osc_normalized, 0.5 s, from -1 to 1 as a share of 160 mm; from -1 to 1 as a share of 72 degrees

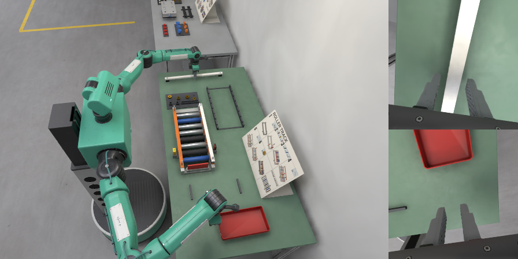R 488 -478 193, 0 0 -100, -2 -100 0, 22. L 624 681 33, 0 0 -100, 1 -100 0, 40. Base. Camera 312 -827 1350, 13 59 -80, 98 -18 3

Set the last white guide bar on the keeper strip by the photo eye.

[0.000, 0.000, 0.000, 0.000, 0.000, 0.000, 0.59, -0.002, 0.002, -0.001, 0.000, 0.000, 0.000, 1.00, 0.000, 0.000, 0.000]
